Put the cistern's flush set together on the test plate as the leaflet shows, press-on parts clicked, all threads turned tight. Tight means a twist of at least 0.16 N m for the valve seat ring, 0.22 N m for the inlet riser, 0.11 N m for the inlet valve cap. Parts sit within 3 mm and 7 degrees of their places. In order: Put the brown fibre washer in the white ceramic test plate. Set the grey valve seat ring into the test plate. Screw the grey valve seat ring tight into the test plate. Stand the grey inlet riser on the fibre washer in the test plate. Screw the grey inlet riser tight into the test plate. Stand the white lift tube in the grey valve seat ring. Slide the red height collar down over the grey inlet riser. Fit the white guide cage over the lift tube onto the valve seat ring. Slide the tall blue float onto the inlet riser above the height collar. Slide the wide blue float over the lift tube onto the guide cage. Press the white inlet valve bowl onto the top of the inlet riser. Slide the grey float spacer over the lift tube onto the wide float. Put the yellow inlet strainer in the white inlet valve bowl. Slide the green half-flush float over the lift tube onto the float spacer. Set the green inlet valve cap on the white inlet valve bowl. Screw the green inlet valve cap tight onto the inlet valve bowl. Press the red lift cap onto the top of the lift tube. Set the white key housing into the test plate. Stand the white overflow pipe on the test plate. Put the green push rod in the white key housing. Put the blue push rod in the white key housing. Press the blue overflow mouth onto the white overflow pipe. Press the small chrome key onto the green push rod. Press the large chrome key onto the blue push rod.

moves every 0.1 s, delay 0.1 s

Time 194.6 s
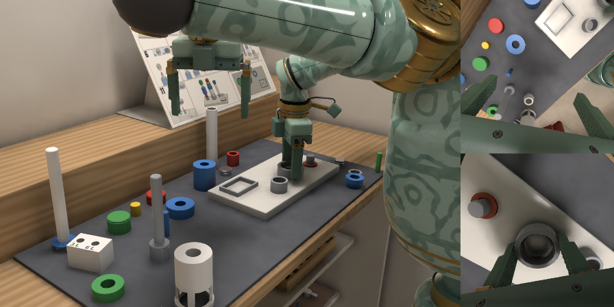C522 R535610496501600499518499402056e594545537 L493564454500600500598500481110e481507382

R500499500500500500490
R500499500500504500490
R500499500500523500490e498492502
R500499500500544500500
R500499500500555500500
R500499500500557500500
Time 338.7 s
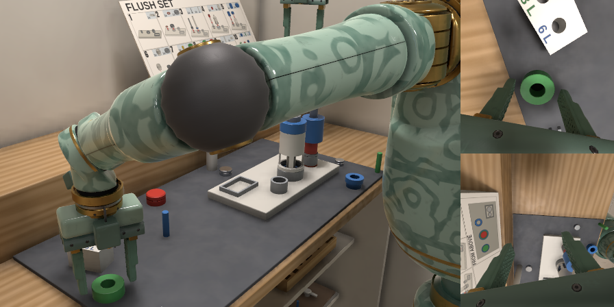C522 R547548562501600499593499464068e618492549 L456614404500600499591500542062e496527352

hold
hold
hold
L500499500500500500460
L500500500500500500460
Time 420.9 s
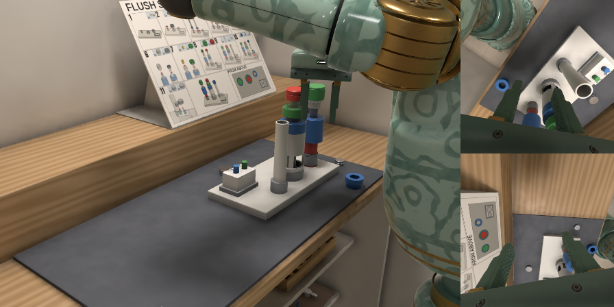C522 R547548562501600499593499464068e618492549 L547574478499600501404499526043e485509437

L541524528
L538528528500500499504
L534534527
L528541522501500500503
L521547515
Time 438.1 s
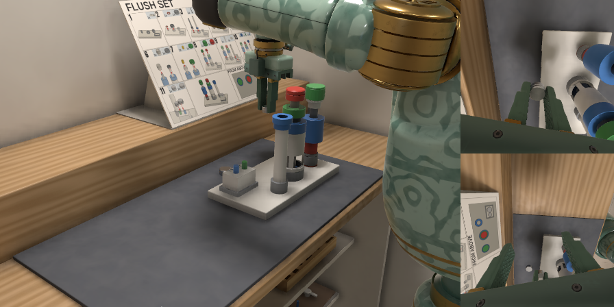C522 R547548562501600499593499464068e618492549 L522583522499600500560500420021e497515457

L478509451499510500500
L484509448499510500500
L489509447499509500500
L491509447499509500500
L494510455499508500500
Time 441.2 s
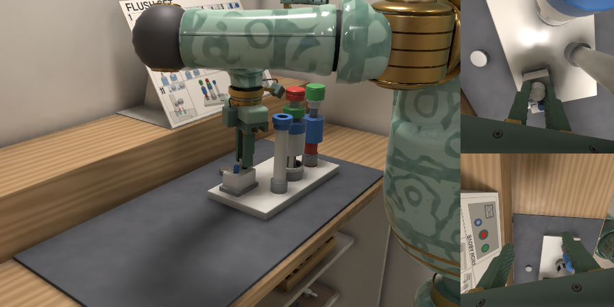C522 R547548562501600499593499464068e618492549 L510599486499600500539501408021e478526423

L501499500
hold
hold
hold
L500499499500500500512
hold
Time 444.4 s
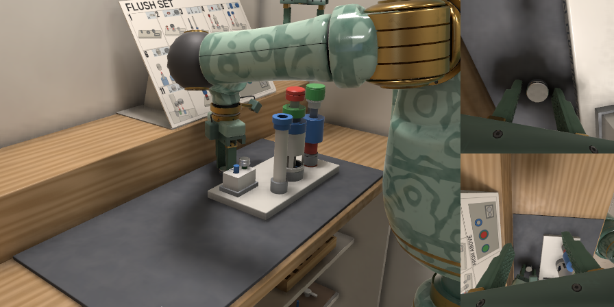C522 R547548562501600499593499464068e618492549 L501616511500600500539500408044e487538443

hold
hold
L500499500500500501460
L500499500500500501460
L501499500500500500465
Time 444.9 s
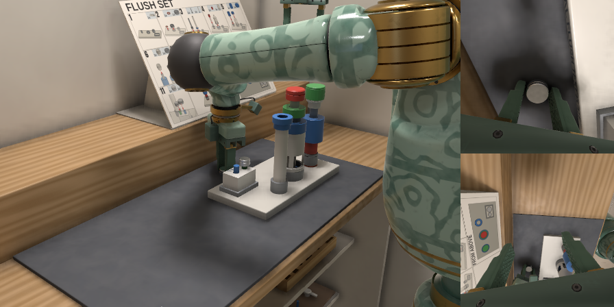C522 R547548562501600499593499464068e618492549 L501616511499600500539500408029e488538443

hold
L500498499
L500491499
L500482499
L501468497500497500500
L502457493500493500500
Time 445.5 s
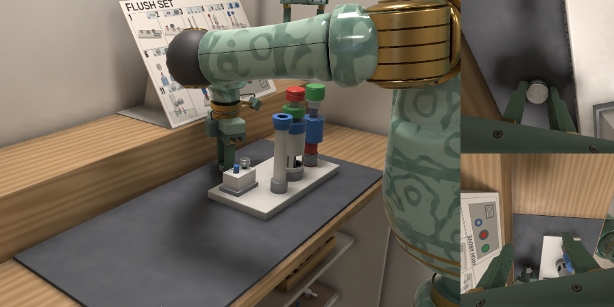C522 R547548562501600499593499464068e618492549 L501613511499600500539500408028e487536443

L504455484500491500500
L506460473499490499500
L508470462499490499500e487474469
L509480455499490499500e488480465
L510488451499490499500e489485460
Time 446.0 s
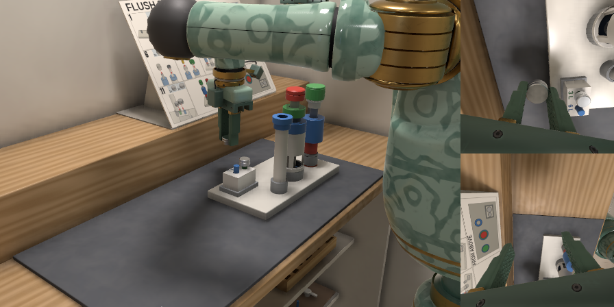C522 R547548562501600499593499464068e618492549 L503593501499600501552501415028e481523432

L510494453499490500500
L508501466499493500500
L505506480499496500500
L502506492
hold
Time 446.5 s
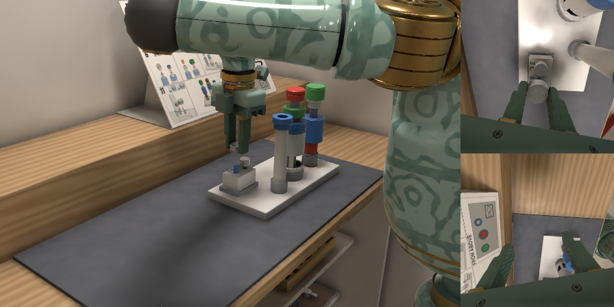C522 R547548562501600499593499464068e618492549 L506591482499600501563501423028e477519417

hold
hold
L500503498
L499506497
L499509497
L499509498
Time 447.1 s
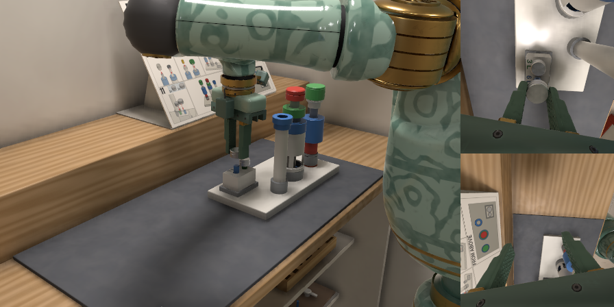C522 R547548562501600499593499464068e618492549 L506593480499600500564501423028e477520416

L500508499
L500507499
L500507499
L500506500
L501505500
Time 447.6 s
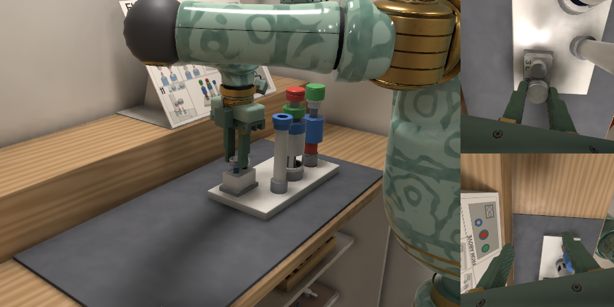C522 R547548562501600499593499464068e618492549 L506598480499600500564501423028e477523416

L501504500
L500504499
L500504499
L500505499
L500506499
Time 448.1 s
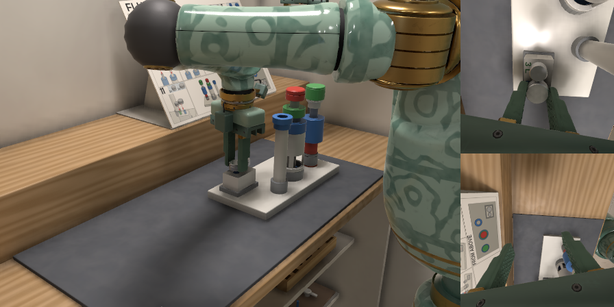C522 R547548562501600499593499464068e618492549 L506599480499600501564501423028e477524416

hold
L500505499500500499500
L500502499
L500500499
hold
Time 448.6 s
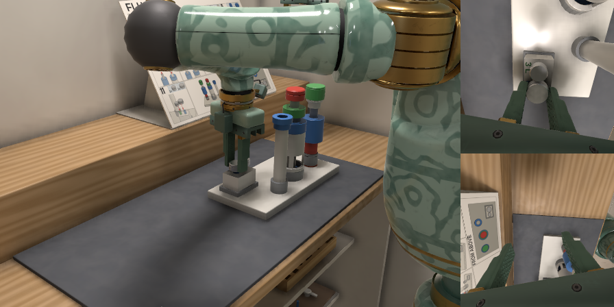C522 R547548562501600499593499464068e618492549 L506600480499600501564501423028e477524416

hold
L501500499500500500512
hold
L500499500
hold
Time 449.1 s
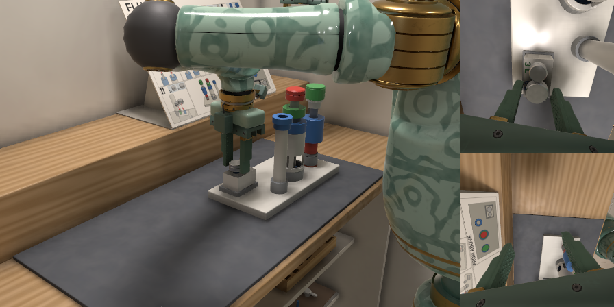C522 R547548562501600499593499464068e618492549 L506600480500600501564501423040e477524416

L500498500
L500492499
L499485497500500500518
L495479490
L491475482499500500525
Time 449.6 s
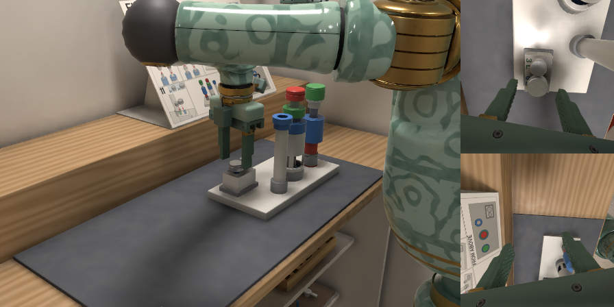C522 R547548562501600499593499464068e618492549 L505596479500600501564501423058e477522415

L486471474
L484469470500500500522
L483468468
L483469469499500500508
L487477476
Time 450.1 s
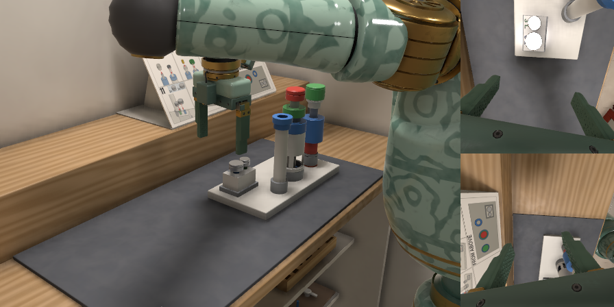C522 R547548562501600499593499464068e618492549 L497580465499600501564501423110e477516397

L492485484
L496493492
hold
hold
hold
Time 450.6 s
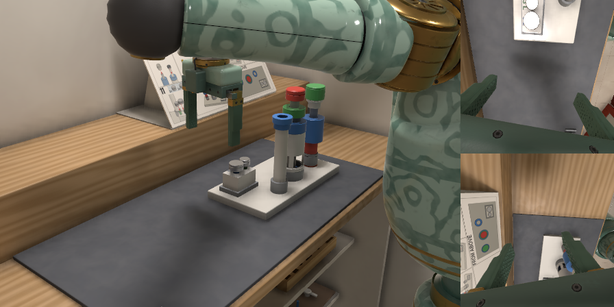C522 R547548562501600499593499464068e618492549 L493575460499600500564500423110e478514389

hold
hold
hold
hold
hold
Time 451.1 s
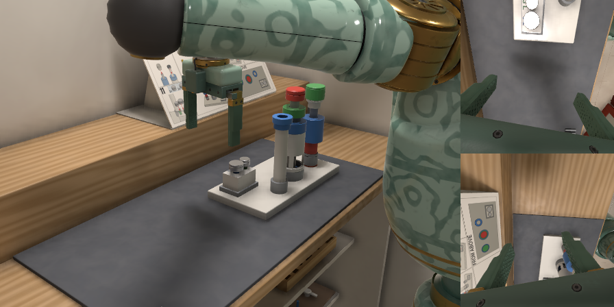C522 R547548562501600499593499464068e618492549 L493575460499600499564500423110e478514389

hold
hold
hold
hold
hold
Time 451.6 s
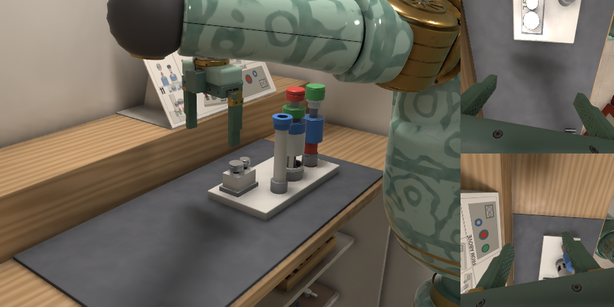C522 R547548562501600499593499464068e618492549 L493575460499600499564500423110e478514389

done
